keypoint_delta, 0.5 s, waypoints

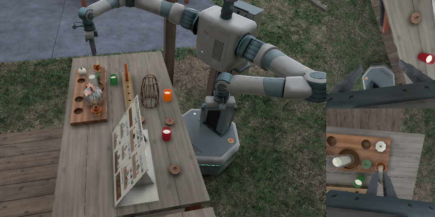R -436 891 1432, 0 100 0, -11 0 99, 15. L 270 916 837, 1 100 0, -100 1 -1, 128. Base. Camera 1065, 1 70 72, 100 -2 0

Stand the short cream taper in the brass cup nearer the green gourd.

R499502501503499481499499517 L501500500500500501500500501 B500500500
